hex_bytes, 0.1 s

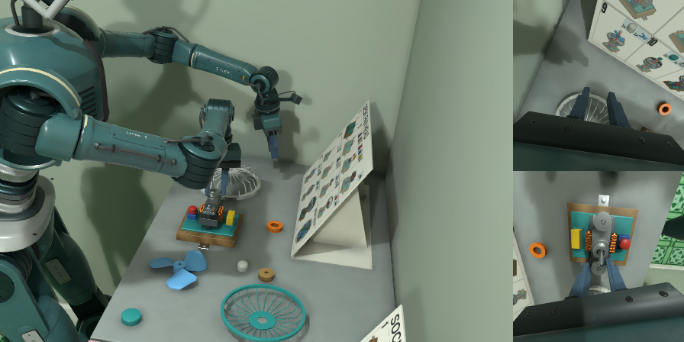R -40 788 1389, 1 100 -1, -98 1 -18, 28. L 108 770 1604, 21 98 3, 16 0 -99, 32. Base. Camera 882, 4 46 89, 100 -8 0

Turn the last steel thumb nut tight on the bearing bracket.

8057FC8047ED7EB5DABDC800800800800800800B53800800800
